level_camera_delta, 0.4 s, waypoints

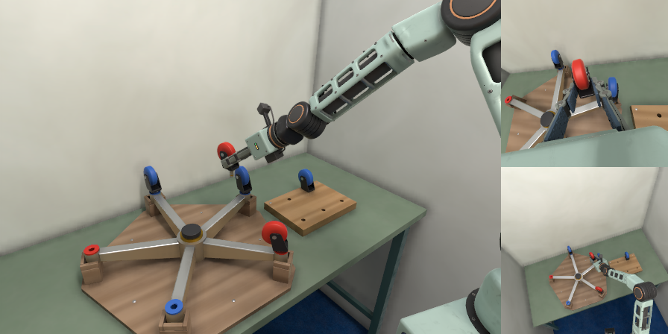R -44 410 844, -61 60 51, 64 1 76, 33. Base. Camera 647, 1 46 89, 100 -1 0

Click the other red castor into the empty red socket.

R377510423500484500467
